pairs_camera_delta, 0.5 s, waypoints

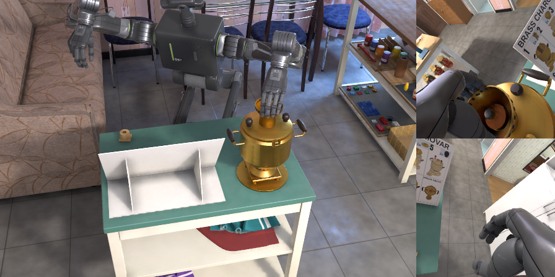R -457 -292 1765, 1 77 64, -32 61 -73, 33, tips 15 23 124, 23 71 125, 6 71 126, -10 40 66, -21 39 59. L 206 -114 1612, -1 76 65, 31 -61 73, 90, tips 14 10 124, 21 -95 126, 4 -95 125, -12 -92 121, -27 -90 109. Base. Camera 1975, 0 -77 -63

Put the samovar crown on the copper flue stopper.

R: position x=+0 y=+0 z=+0 rotation rx=-0.3 ry=-0.4 rz=+0.5 grip=+1 thumb thumb_x=+0 thumb_y=+0 thumb_z=+0 index index_x=+0 index_y=+0 index_z=+0 ring ring_x=+0 ring_y=+0 ring_z=+0 little little_x=-1 little_y=+0 little_z=+0 | L: position x=+0 y=+2 z=+1 rotation rx=+0.0 ry=+0.0 rz=+0.0 grip=-15 thumb thumb_x=+1 thumb_y=-25 thumb_z=+4 index index_x=-2 index_y=+13 index_z=+1 middle middle_x=+0 middle_y=+9 middle_z=+0 ring ring_x=+1 ring_y=+5 ring_z=+1 little little_x=+0 little_y=-1 little_z=-1 | base forward=+0 left=+0 turn_left=+0.0
